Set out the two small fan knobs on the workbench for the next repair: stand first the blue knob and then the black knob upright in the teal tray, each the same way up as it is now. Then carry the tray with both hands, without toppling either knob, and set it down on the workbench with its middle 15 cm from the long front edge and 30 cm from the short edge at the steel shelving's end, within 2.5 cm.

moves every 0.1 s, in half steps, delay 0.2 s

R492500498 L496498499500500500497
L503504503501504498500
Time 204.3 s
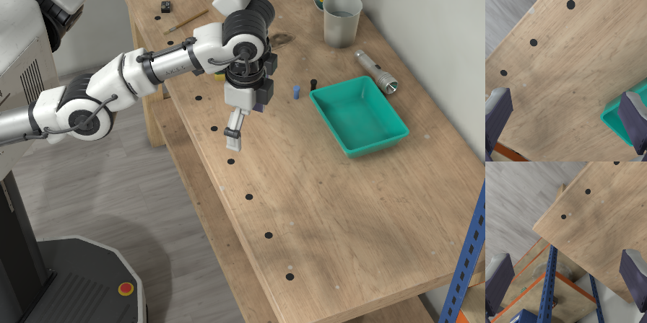C548 R500765510500600500540500592096e430747509 L504805573500600500540500592096e444705599

L512512509503508497489
L528526520505516495500
L542538528506522493491
L553548535506528491500
L556552538509532490491
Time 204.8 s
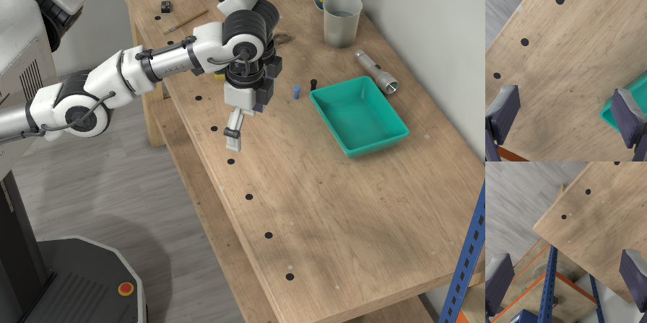C548 R500765510500600500540500592096e429746509 L510810576503600502550497587077e450709601

R490500499 L560554541509534488500
L558552540509532488491
L558552540509534488500
L558552538511534489492
L560554539511532489500
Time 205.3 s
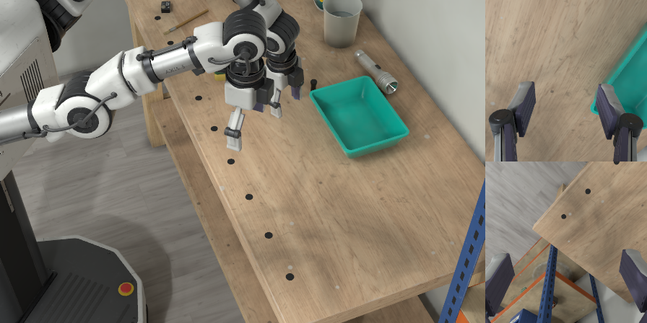C548 R500765510500600500540500592096e430746509 L526825587512599507572486568059e463720606

L560554539509532488492
L556550538509532488500
L554548537509530488497
L544538528507524489500
L532526521504518493500
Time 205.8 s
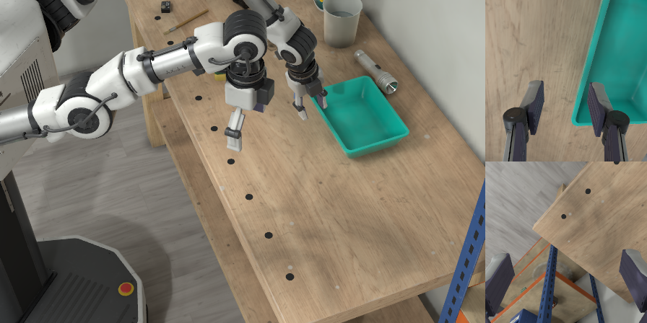C548 R501765510500600500540500592096e430746509 L542839597522597510586475544040e473733611

L516512510503512495500
L503504503
hold
hold
hold
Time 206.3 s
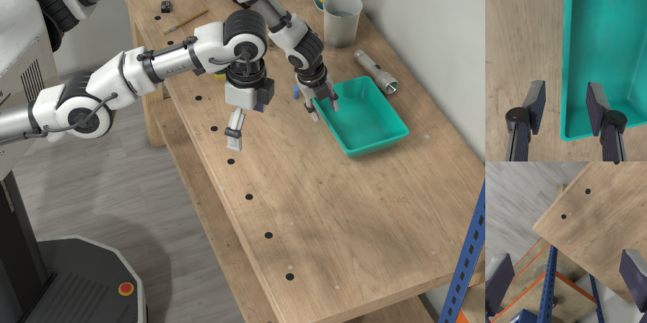C548 R500765510500600500540500592096e430746509 L546843600527596510589471535040e475738613

hold
hold
L494494500
hold
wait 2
L498500499
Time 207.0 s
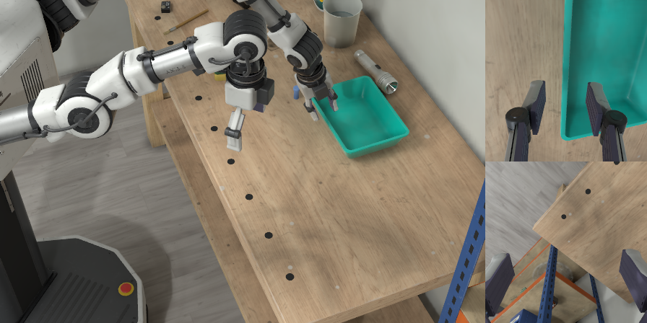C548 R500765510500600500540500592096e430746509 L546843600527596510589471535040e475737613

L502510501
L504522501
L508532502
L510536503
L507534504
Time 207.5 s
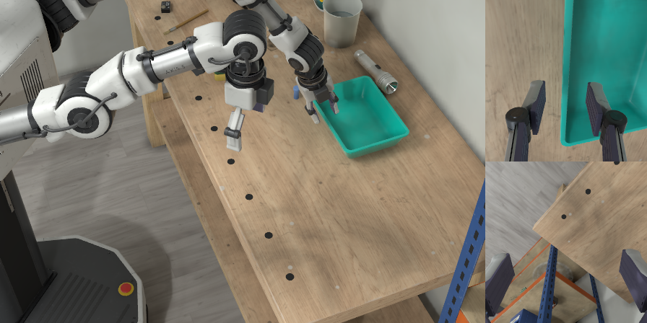C548 R500765510500600500540500592096e430746509 L548847600527596510589472535040e477741612

L505530503
L503524503
L502520501
L500510500
L498502499
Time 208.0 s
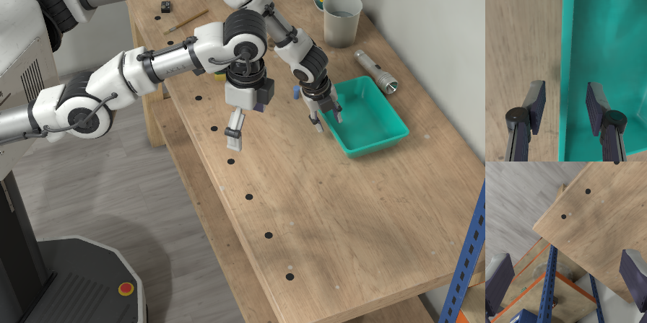C548 R501765510500600500540500592096e430746509 L550855601527596510589472535040e480748611

hold
L496496499500500500460
hold
hold
hold
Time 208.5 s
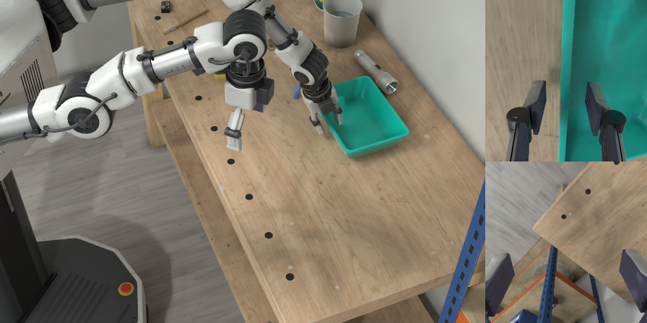C548 R500765510500600500540500592096e430746509 L550856601526596510589472535022e480749611

hold
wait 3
L493500488
L489500470501504498500
L485502448500506500500
L481502431500508500500
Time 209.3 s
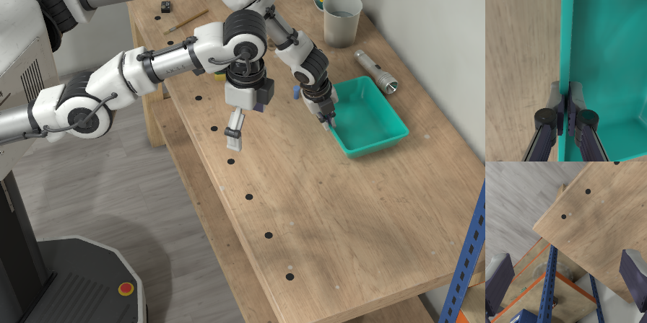C548 R500765511500600500540500592096e430746509 L550856600527596510589471535002e479749609

L476502419500508500500
L474500410500510500500
L473500408499512502500
L473500406499512502500
L473502406500512500500
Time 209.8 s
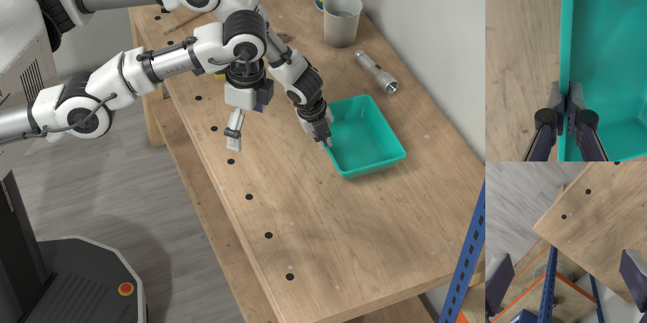C548 R500765510499600500540500592096e430746509 L546856580528596508591471528002e476749594

L473502406500510500500
L473500408500510500500
L475500407499512502500
L479500416499510502500
L480502428500508500500
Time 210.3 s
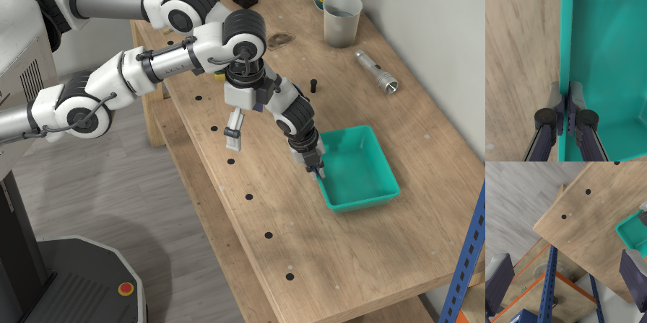C548 R500765510499600500540500592096e430746509 L540856556529596506594471519002e470752578

L483502448500508500500
L489502464
L494502482
L497502495500500500534
hold
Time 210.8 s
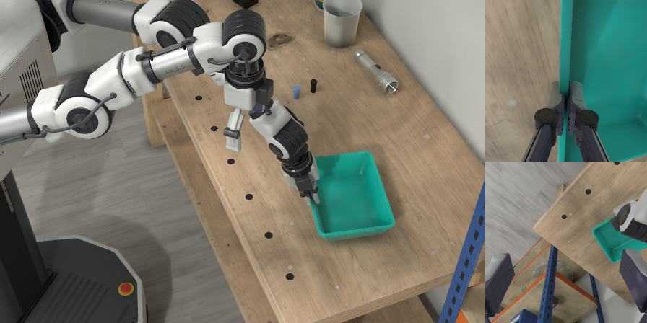C548 R500765510500600500540500592096e430746509 L536856541528596504595471514002e467755571

hold
L498496501
hold
hold
hold
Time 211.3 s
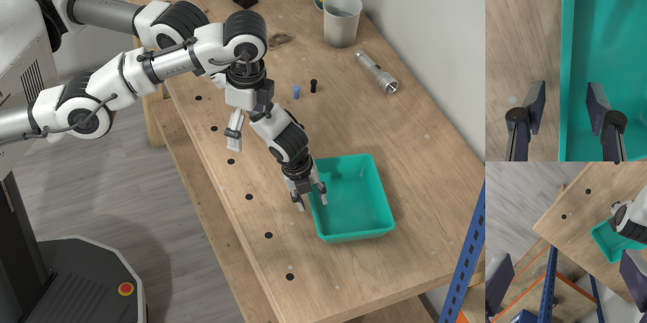C548 R500765510499600500540500592096e430746509 L537856541528596504595471514040e467755571

hold
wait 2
L494482500
L487462501
L482438506498498499500
L479428517498492499500
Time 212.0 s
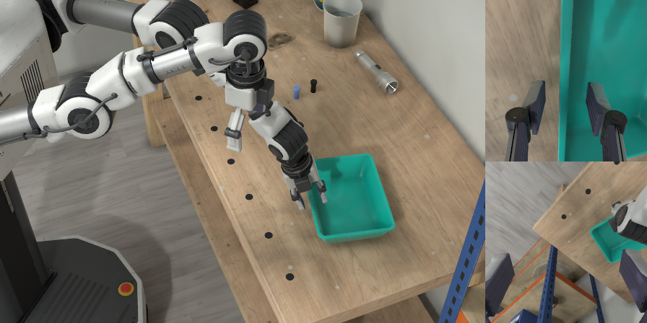C548 R501765510499600500540500592096e430746509 L536853541528596504595471514040e465752571

L482438545494482500500
L485458573491474502503
L491480589489468501500
L494492592489466501500
L494498592489464503500
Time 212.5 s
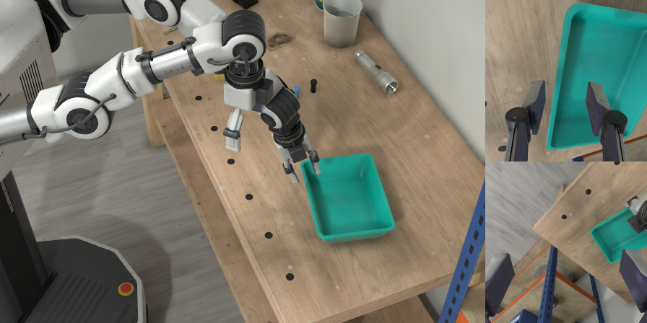C548 R500765510500600500540500592096e430746509 L532840554528596502591472531043e463735579

L493498589489464501500
L493498589491464502500
L494498587491466502500
L495498588489464501503
L495498588489464501500
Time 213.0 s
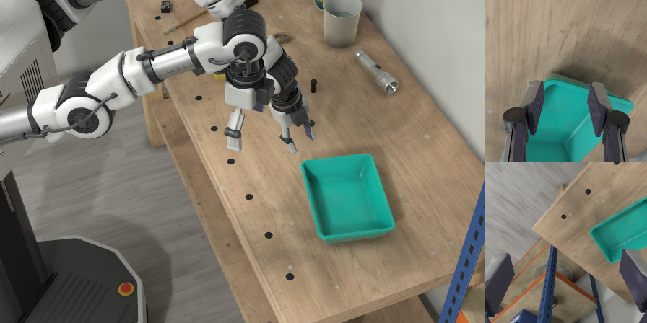C548 R500765510500600500540500592096e430746509 L531840577526597501577479560043e467729598

L495498588491464502500
L495498588492464500500
L495498590490464499500
L493498589490464499500
L493498589489464501500
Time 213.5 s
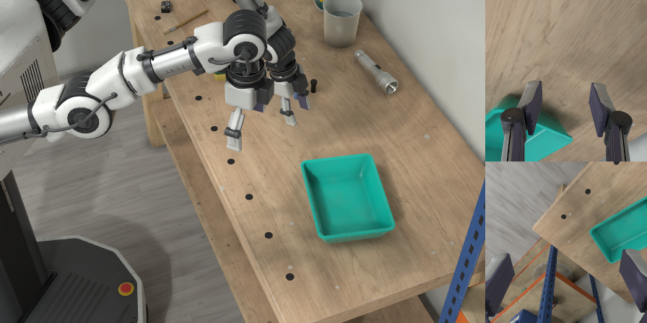C548 R500765510500600500540500592096e430746509 L530840600526597498554487583046e469727622

L494498592491464502503
L494500592491464502500
L496504594492466500504
L494520592494470500500
L496534580496478501500
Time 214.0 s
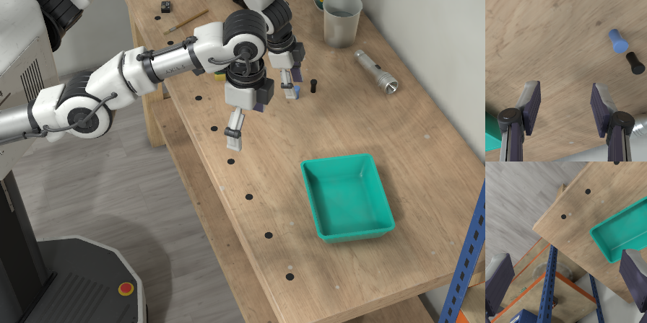C548 R500765510500600500540500592096e430746508 L529841624525597496526498597050e466731651

L495538557498486499500
L496530532
L496516514
hold
hold
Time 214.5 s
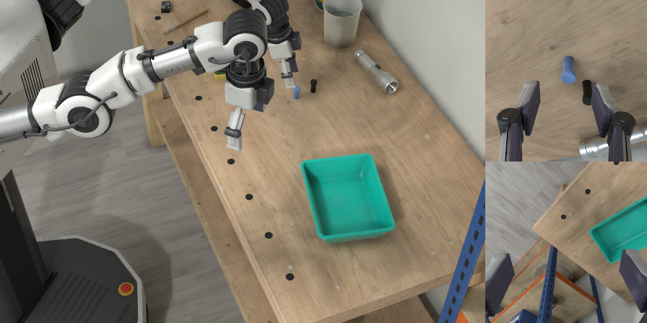C548 R501765510499600500540500592096e430746508 L529849637526597495515501599050e465739663

hold
hold
hold
L501514498
L505530497500500500494
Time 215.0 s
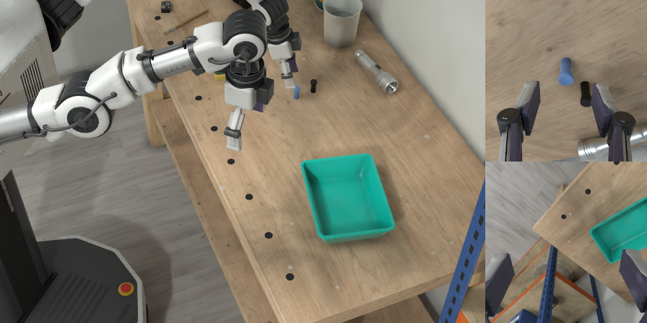C548 R500765510500600500540500592096e430746508 L529849637526597496515500599050e465739663

L507540498
L507540498500500500494
L507536498
L503528497
L499514498
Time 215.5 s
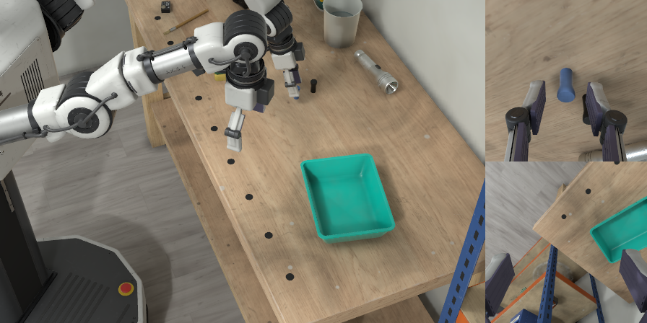C548 R501765510500600500540500592096e430746508 L531859636525597496515500599040e471744657

hold
hold
hold
hold
L496498499500500500469
hold
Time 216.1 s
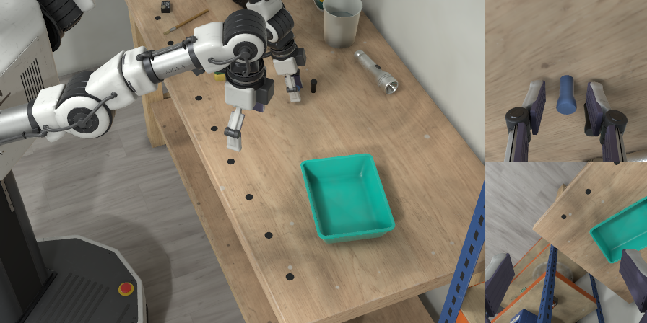C548 R500765510500600500540500592096e430746508 L532861636525597496515500599040e472746656

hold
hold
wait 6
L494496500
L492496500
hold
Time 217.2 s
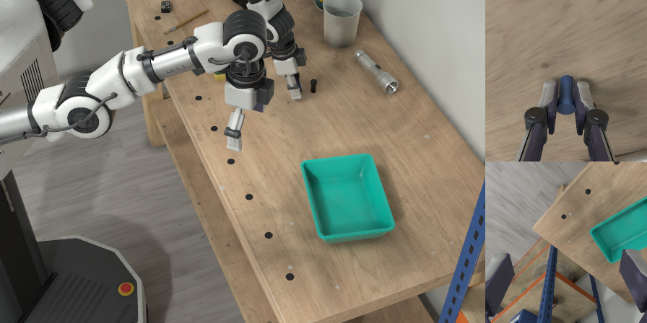C548 R500765510500600500540500592096e430746508 L532861636525597496515500599016e472746655

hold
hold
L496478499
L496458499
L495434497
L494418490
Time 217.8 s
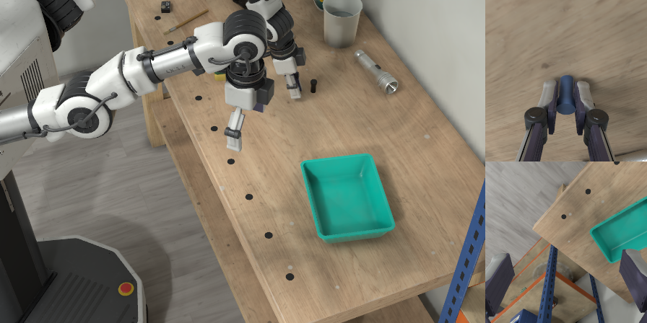C548 R501765510499600500540500592096e430746508 L532858636526597496515500599016e471743657

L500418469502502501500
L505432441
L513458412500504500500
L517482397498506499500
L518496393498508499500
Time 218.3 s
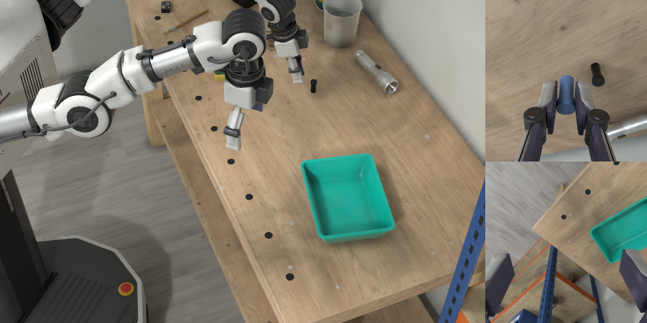C548 R500765511500600500540500592096e430746508 L533840628525597497516499599017e468732649

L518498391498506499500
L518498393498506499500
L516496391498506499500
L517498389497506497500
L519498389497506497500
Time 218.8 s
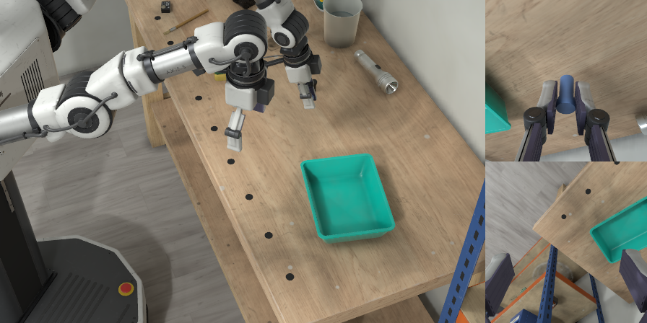C548 R501765510499600500540500592096e430746509 L539840600525597496521499598016e472731619

L519498389498508499500
L518498391498508499500
L518500391498506499500
L518498391498506499500
L518498391498506499500
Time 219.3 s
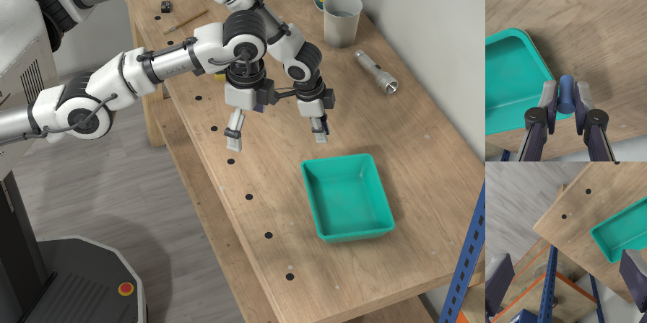C548 R500765510499600500540500592096e430746509 L545840572525597494526499596016e472740595

L518500391497506497500
L517508395497506497500
L516512407
L510518430498502499500
L505518456
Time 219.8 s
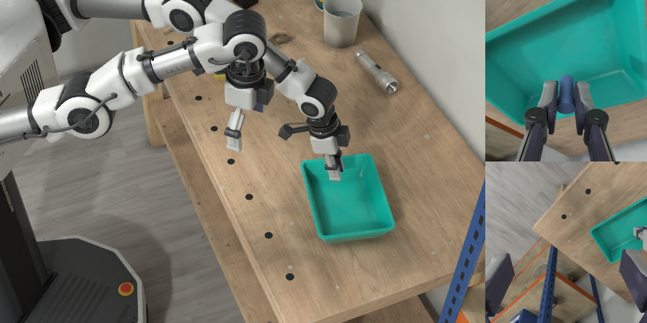C548 R500765510500600500540500592096e430746509 L551841544524597493531500595016e472757579

L501512480
hold
hold
hold
hold
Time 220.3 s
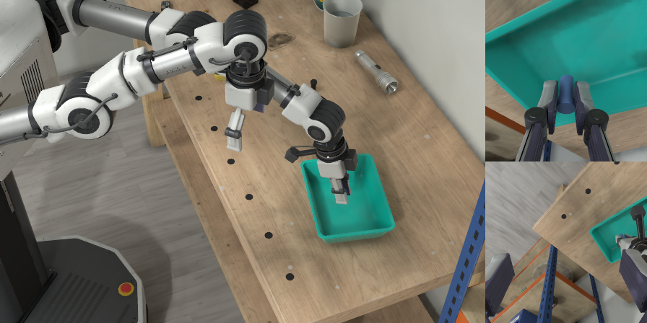C548 R501765510500600500540500592096e430746509 L553844535524597492532500595016e473766576

hold
L495498503
L495498503
L495498503
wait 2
L496512501
L496530501
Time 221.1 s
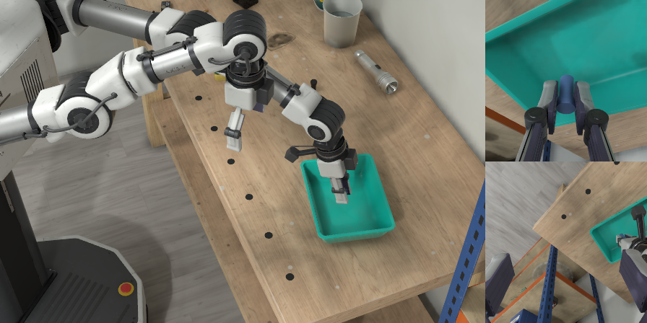C548 R500765510500600500540500592096e430746509 L553844536524597492532500595016e473766576

L494546500
L496552501
L494550500
L495540503
L494526500
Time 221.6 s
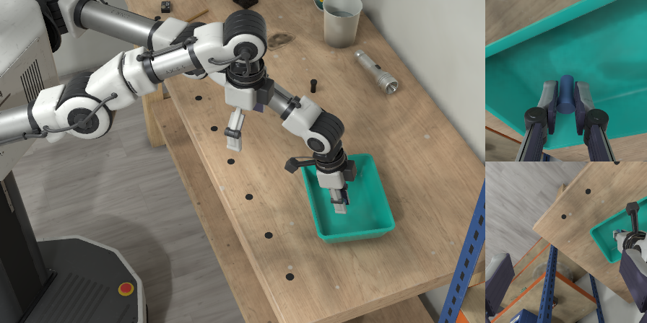C548 R501765510500600500540500592096e430746509 L553856536524597492531500595016e474776576

L493518502
hold
L493500502501500498522
hold
hold
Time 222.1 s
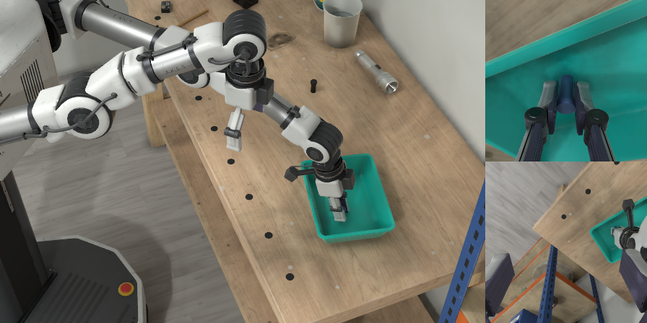C548 R500765510500600500540500592096e430746509 L553860536525597492532500595016e474780576

hold
hold
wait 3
L493496502
L491494502
hold
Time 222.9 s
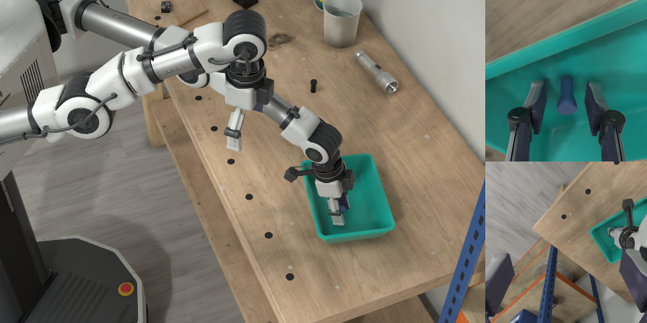C548 R500765510500600500540500592096e430746509 L553860536525597492532500595038e474780576

hold
hold
L495482503
L495462503
L495436505
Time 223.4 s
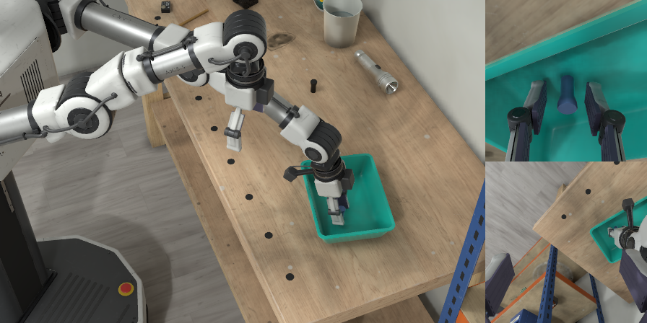C548 R501765510499600500540500592096e430746509 L553859536525597492532500595038e474778576

L491420510
L489422534
L488436563499500502503
L487464588
L487484602502500501503
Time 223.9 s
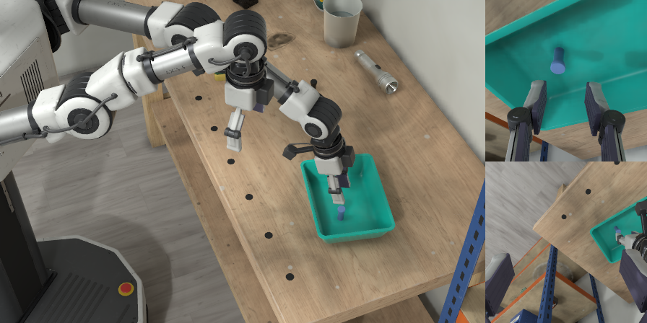C548 R500765510500600500540500592096e430746509 L551842543525596491532500595038e473757580

L486496608502500501500
L486498608
L485498606
L485498606502500501503
L485498606
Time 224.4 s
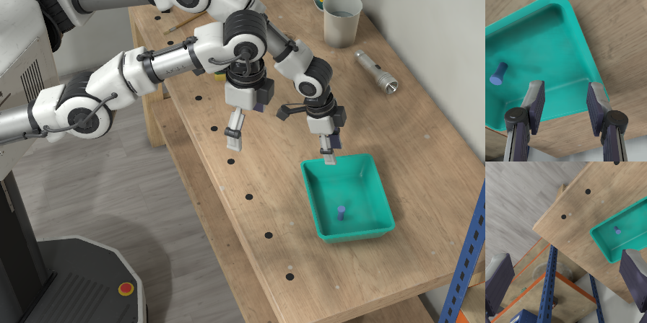C548 R501765510499600500540500592096e430746509 L548840570525596491532501595041e474741597

L486498606
L486498608
L486498606502500501503
L486498608
L486498606
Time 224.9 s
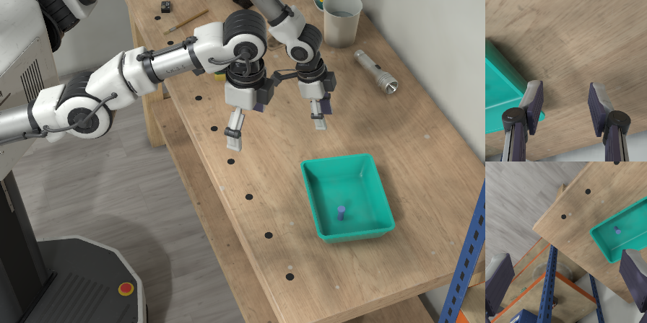C548 R501765510499600500540500592096e430746509 L545840597525596491532501595047e474735620

L486498606
L486498606
L486502608
L486506606504498501503
L487520596
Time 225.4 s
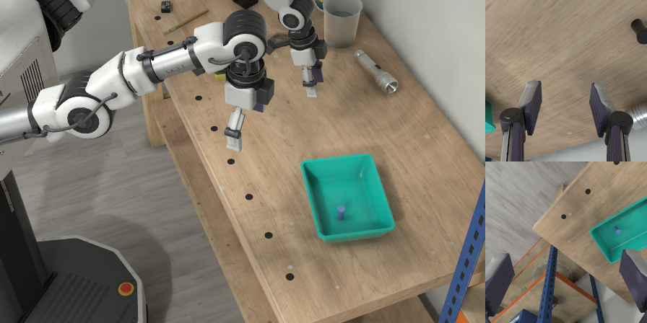C548 R500765510500600500540500592096e430746508 L542840625525596490533501595047e471735647

L488532584
L493536558
L495530534
L496516515
hold
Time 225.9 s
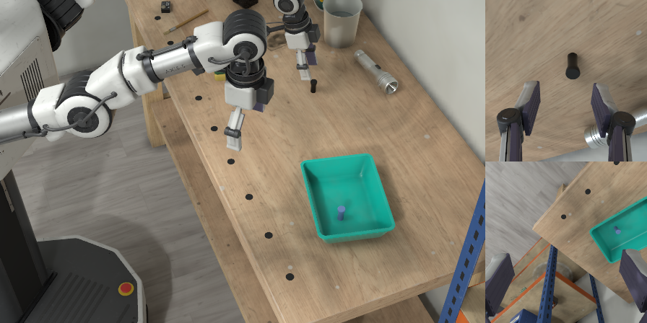C548 R500765511500600500540500592096e430746508 L540848643524597491532501595050e469743661

L496498501
hold
L496500499
L501514498
L503528497500500500494
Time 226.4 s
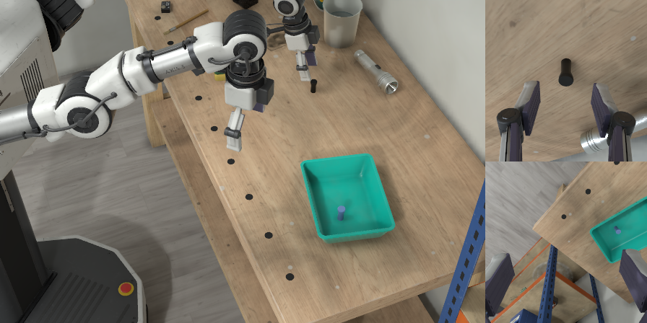C548 R500765510500600500540500592096e430746508 L540849643524597492532500595050e469743661

L505538495
L507540496501500498492
L505536495
L503528497
L499514498
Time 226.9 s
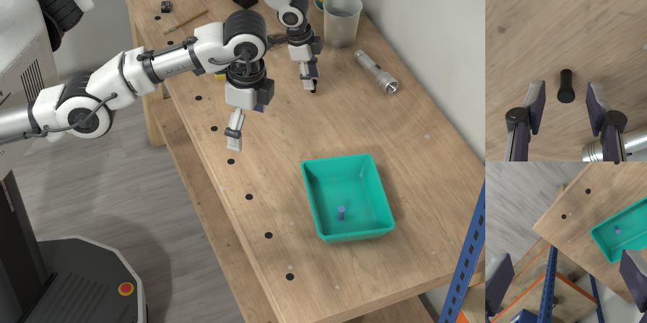C548 R501765510500600500540500592096e430746508 L543859642525597492532500595040e474749656

hold
hold
L496496499500500500469
hold
hold
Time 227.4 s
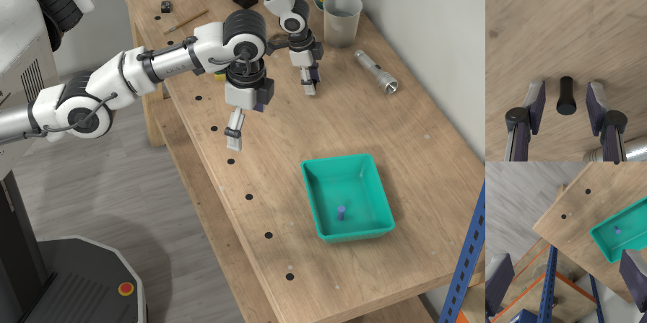C548 R500765510500600500540500592096e430746508 L543861642525597492532500595034e475751654

hold
hold
L494498500500500500493
hold
hold
L494478498
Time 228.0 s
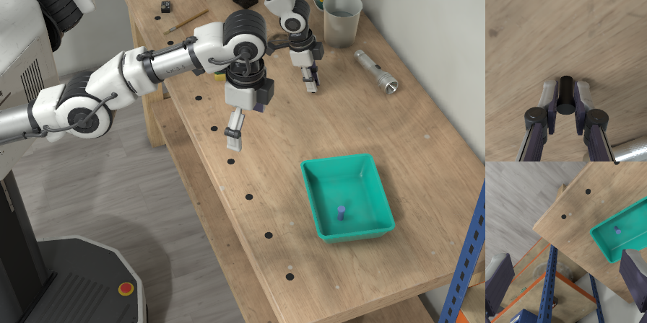C548 R500765510499600500540500592096e430746508 L543861642525597492532500595015e475751654

L494456498
L497430497
L496416491
L500418467
L506432439
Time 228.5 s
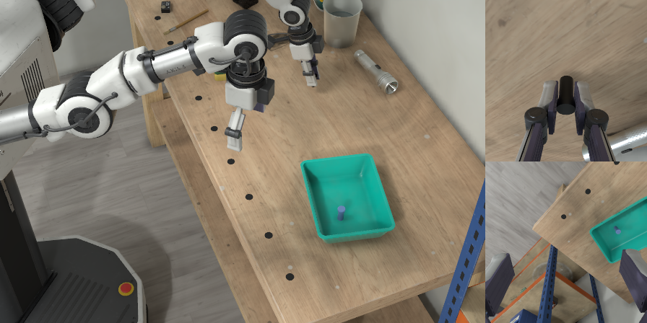C548 R501765510499600500540500592096e430746508 L543851642525597492532500595015e471744658

L511458412
L514480394
L513496390
L513498388
L513498390
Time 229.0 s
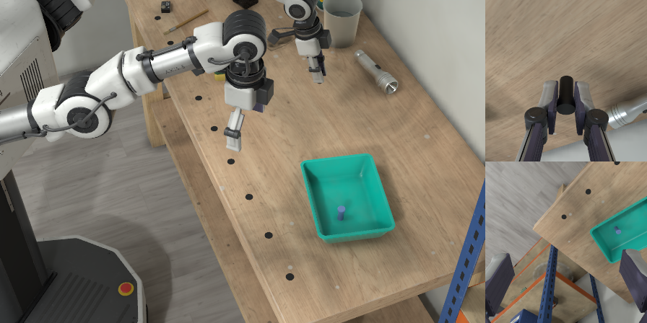C548 R501765510499600500540500592096e430746508 L546840622524597493532499595015e473736638

L515496390
L515498388
L513498388
L513498390
L515498390
